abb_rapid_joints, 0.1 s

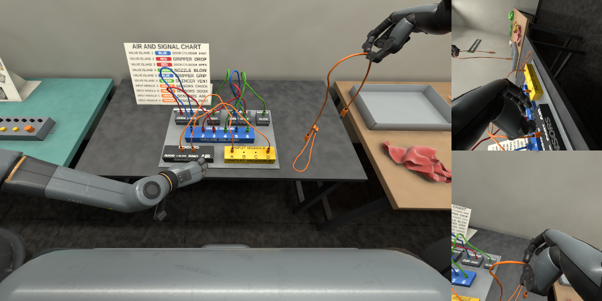R joints 142 113 -135 122 87 -52 58, 557 -351 470, 10 33 -94, 96 -26 1, 0, tips 17 35 108, 24 50 109, 6 45 64, -14 42 56. L joints 66 73 -124 127 -49 -43 71, 411 117 138, 67 12 -73, -23 97 -6, 24, tips 17 -26 123, 25 -67 125, 6 -68 124, -14 -68 121. Torso joints 773. Base. Head 0 57. Camera 120 0 714, 54 0 -84, 0 -100 0
T_ROB_R: MoveAbsJ [142.1,113.0,-134.6,122.5,87.5,-51.8,57.6], vmax, fine, tool0;
T_ROB_R: g_MoveTo 0.0;
T_ROB_R: Set_thumb [17.4,35.1,108.1];
T_ROB_R: Set_index [24.2,50.3,109.3];
T_ROB_R: Set_middle [5.6,44.8,63.6];
T_ROB_R: Set_ring [-13.5,42.5,56.3];
T_ROB_L: MoveAbsJ [65.6,73.0,-124.4,127.2,-48.6,-42.6,70.6], vmax, fine, tool0;
T_ROB_L: g_MoveTo 24.4;
T_ROB_L: Set_thumb [16.9,-26.5,123.1];
T_ROB_L: Set_index [25.4,-67.2,124.5];
T_ROB_L: Set_middle [5.6,-67.7,124.2];
T_ROB_L: Set_ring [-14.4,-67.7,120.8];
Set_torso [773.3];
Set_base [0.0,0.0,0.0];
Set_head [0.0,57.3];

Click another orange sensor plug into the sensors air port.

T_ROB_R: g_MoveTo 0.2;
T_ROB_R: Set_thumb [18.4,42.8,104.7];
T_ROB_R: Set_index [24.2,43.9,105.3];
T_ROB_R: Set_ring [-13.4,42.5,56.2];
T_ROB_L: g_MoveTo 24.3;
T_ROB_L: Set_thumb [16.9,-27.1,123.1];
T_ROB_L: Set_index [25.0,-66.8,124.6];
T_ROB_L: Set_middle [5.6,-67.8,124.2];
T_ROB_L: Set_ring [-14.8,-67.6,120.9];
